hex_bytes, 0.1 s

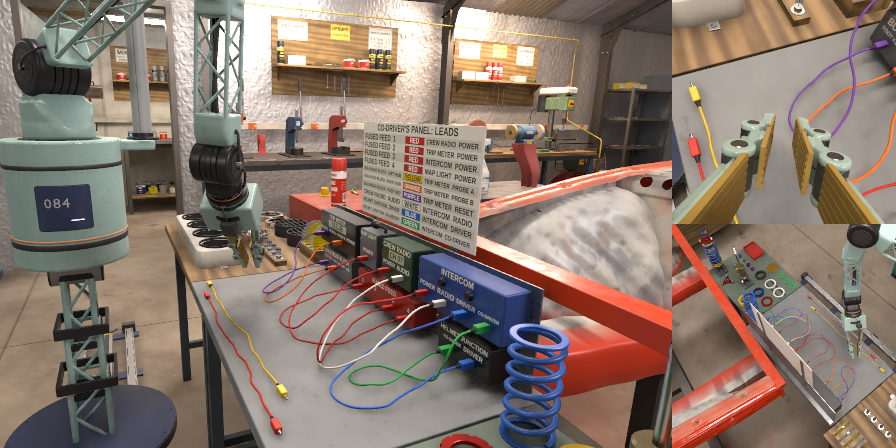R -216 366 1171, 7 79 61, 100 -2 -9, 22. Camera 483, 0 23 97, 100 -1 0

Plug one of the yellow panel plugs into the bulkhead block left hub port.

8576F488E88B7FD74DE00
